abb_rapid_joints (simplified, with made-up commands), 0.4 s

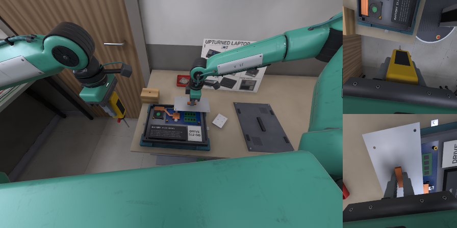R joints 109 36 -124 112 -84 64 -9, 526 -164 83, 1 0 -100, -99 17 -1, 13. L joints 94 48 -75 132 105 -100 -13, 399 169 245, -1 -3 -100, -99 16 0, 42. Torso joints 601. Base. Camera 127 -7 572, 56 -6 -83, -10 -99 0
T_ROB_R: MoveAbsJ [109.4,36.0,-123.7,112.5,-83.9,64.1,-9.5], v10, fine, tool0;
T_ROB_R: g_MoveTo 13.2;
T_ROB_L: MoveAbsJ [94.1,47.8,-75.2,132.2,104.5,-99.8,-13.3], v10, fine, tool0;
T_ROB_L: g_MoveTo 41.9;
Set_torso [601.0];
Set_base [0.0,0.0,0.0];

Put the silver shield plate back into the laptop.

T_ROB_R: MoveAbsJ [107.6,30.1,-122.5,117.1,-87.1,62.7,2.4], v200, fine, tool0;
T_ROB_R: g_MoveTo 0.0;
T_ROB_L: MoveAbsJ [94.2,47.8,-75.1,132.2,104.6,-99.8,-13.2], v10, fine, tool0;
T_ROB_L: g_MoveTo 31.6;
